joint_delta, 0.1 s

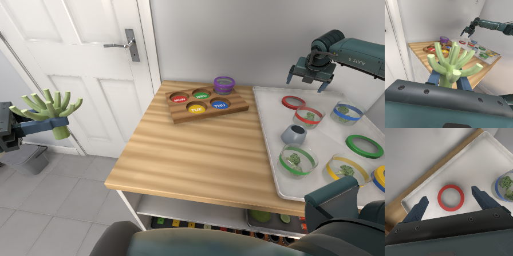R joints 109 76 -113 70 -110 67 56, 501 -670 938, 30 -44 -85, -84 -55 -1, 105. L joints 80 68 -84 106 -21 38 -78, 485 143 1028, 26 -94 -20, -96 -26 -1, 33. Torso joints 330. Base. Head -21 43. Camera 106 -30 1263, 68 -27 -68, -37 -93 0

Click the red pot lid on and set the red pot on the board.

R480491483496500473518500 L500499500499500500500487 B500500500
